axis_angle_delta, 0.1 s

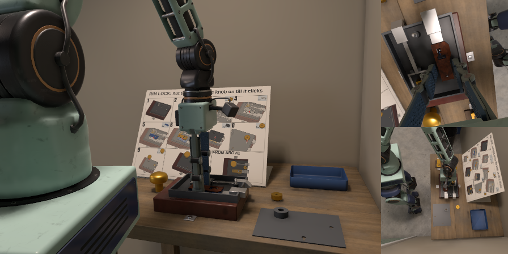R 371 -161 68, 0 0 -100, -98 21 0, 33. Base. Camera -299 -247 304, 97 15 -16, 15 -99 -5

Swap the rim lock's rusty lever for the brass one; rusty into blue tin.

position: 0.0 0.0 0.0; gripper: 1.7
base: 0.0 0.0 0.0
